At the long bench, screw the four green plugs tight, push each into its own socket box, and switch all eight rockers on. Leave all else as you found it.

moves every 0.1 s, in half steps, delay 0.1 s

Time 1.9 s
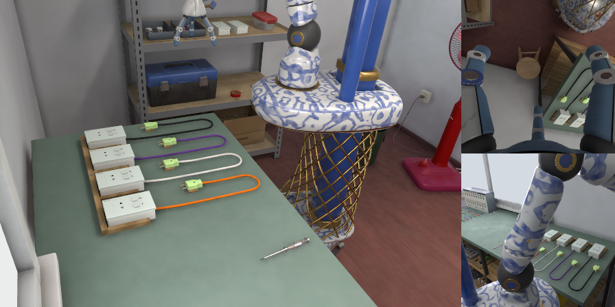C533 R472613627500600500519500402142t500418647i571541647m429541647e539514600

hold
R500504500
R500516500e500516500
R500532500e500534500
R500546500e500546500
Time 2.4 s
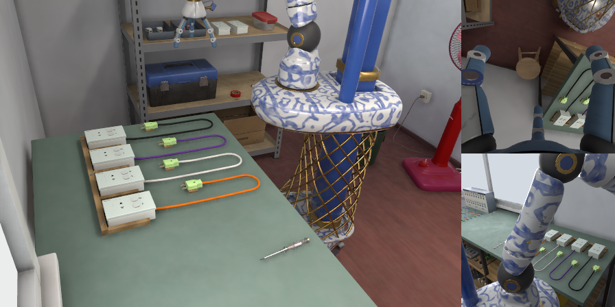C533 R472617626500600500519500402142t500418647i571541647m429541647e539518600

R500554500e497546501
R500550500e497544501
R500544500e499542502
R500540500e500542500
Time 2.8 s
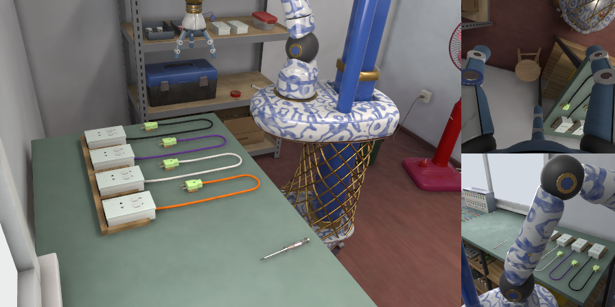C533 R472627627500600500519500402142t500418647i571541647m429541647e539527601

R500542500e500542500
R500540500e501542498
R502538501e503542499
R500528500e505540498
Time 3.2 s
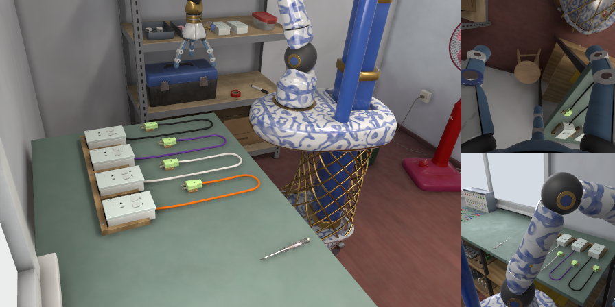C533 R472636627500600500519500402142t500418647i571541647m429541647e539536600

R500514500e505524498
hold
hold
hold
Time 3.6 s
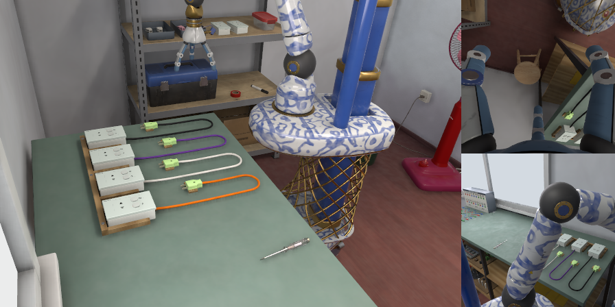C533 R472638627500600500519500402142t500418647i571541647m429541647e540539600

hold
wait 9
R500484487498514499500t500502500i498499500m502499500
R500466470496532501500t500508500i493496500m507496500
R500442445494556500500t500512500i490494500m510494500
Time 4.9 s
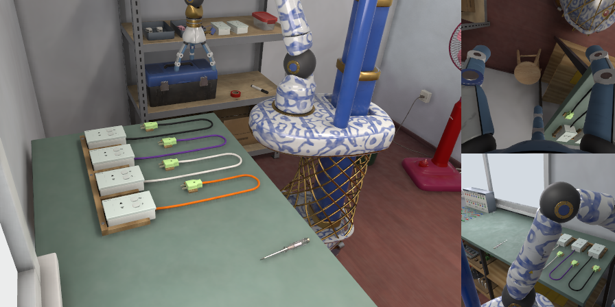C533 R472636625500600499512499401142t500420647i569540647m431540647e541538598

R499430425489578500500t500511500i491495500m509495500
R498434410488594498500t500508500i491495500m509495500
R498446402484604497500t500506500i491495500m509495500
R499458396483610494500t500505500i491495500m509495500
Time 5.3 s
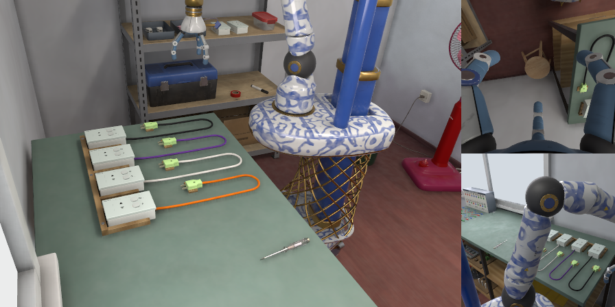C533 R472623609498600493456492411117t500433647i557533647m443533647e548535591

R500466392480612491500t500506500i491495500m509495500
R498472391479612486500t500507500i491495500m509495500
R498476391479610486500t500507500i491495500m509495500
R498478391478610484500t500508500i496498500m504498500
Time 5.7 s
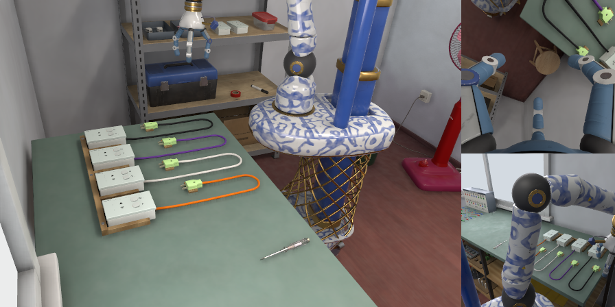C533 R471615586495598483405490471095t500441647i546527647m454527647e553534586

R499478389477612481500t500508500i497498500m503498500
R498482391476610477500t500499500i499499500m501499500
R498482391475610474500t500508499i482489497m518490497
R498482391475608474500t500500499i499499500m501499500
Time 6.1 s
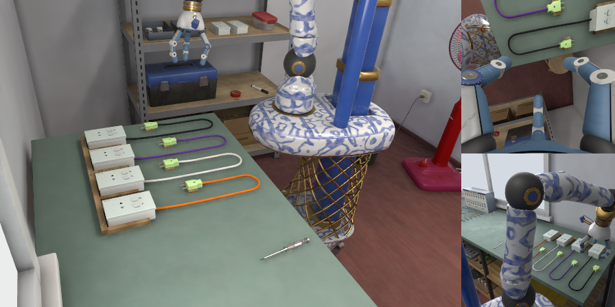C533 R471611563492596474413506549084t500447647i542524647m458524647e555534584

R498484391474608472500t500504500
R499486394473604469500t500501500
R499486400473598469500
R499488417478578473500
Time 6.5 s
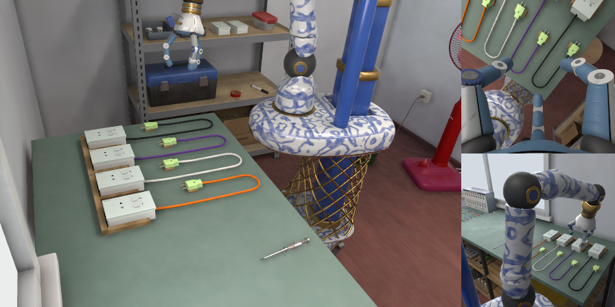C533 R471608541489593464473532591079t500451647i541523647m459523647e555534582

R499492442485554482500
R499496472493528491500
R501498492497510497500
R500500500
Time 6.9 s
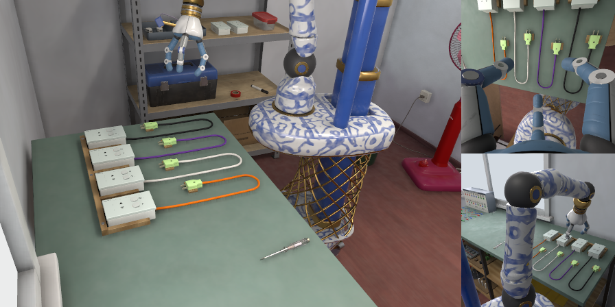C533 R471606531487591461508540591080t500452646i541524647m459524647e555534581

hold
hold
B499504501
B497510503
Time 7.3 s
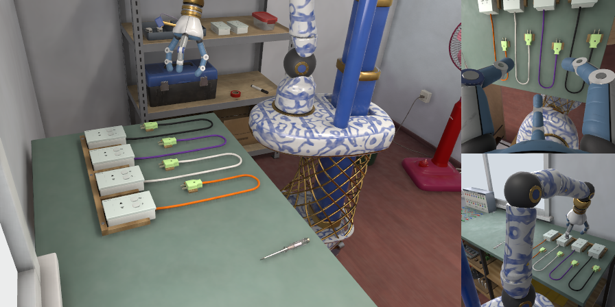C533 R471606531487591460509541591080t500452646i541524647m459524647e555534581

B495518505
B493525507
B492532508
B491537510
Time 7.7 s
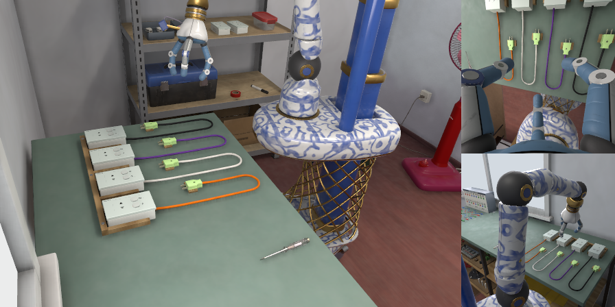C533 R476606520487591460507541591080t500452646i541524647m459524647e559534571

B489541511
B488544512
B488546512
B488547512
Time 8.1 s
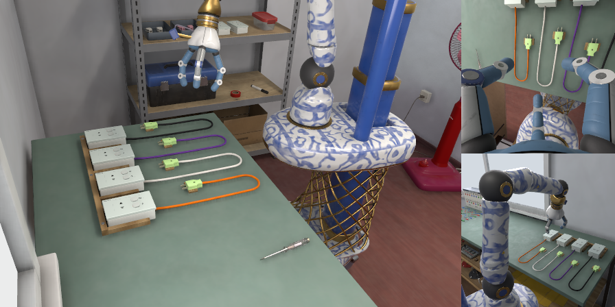C533 R486606502489591460504541591080t500452646i541524647m459524647e566534559

B488546512
B488543512
B489540511
B490536509
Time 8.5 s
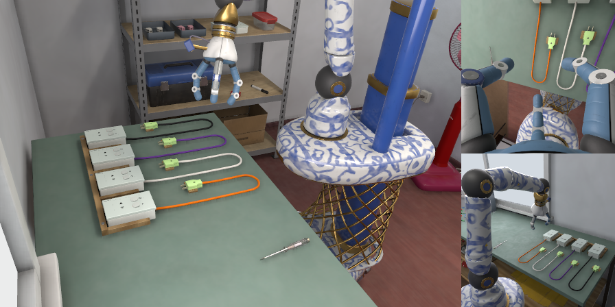C533 R498606479490591459501541591080t500452646i541524647m459524647e577534536

B492530508
B494523506
B496516504
B498508502
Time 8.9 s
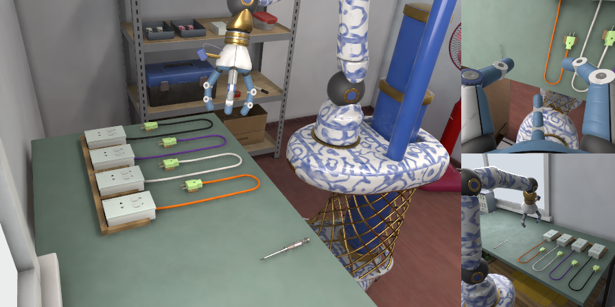C533 R505606469491591459499541591080t500452646i541524647m459524647e582534528

B500505502
B501509503
B501519505
B501528507
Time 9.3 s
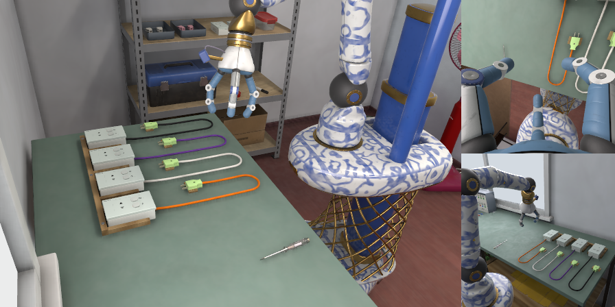C533 R507606463491591459498541591080t500452646i541524647m459524647e584534522

B501536509
B502543511
B502549512
B502552513
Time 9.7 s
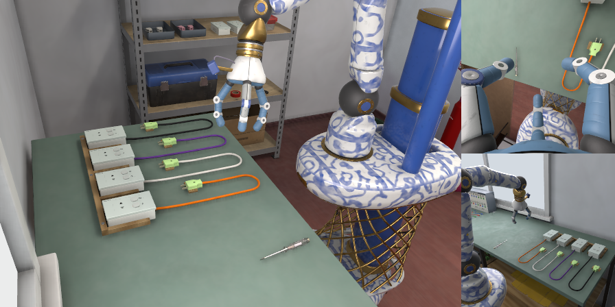C533 R512606446492591459496541591080t500452646i541524647m459524647e588534510

B502554514
B502554514
B502552513
B502548512
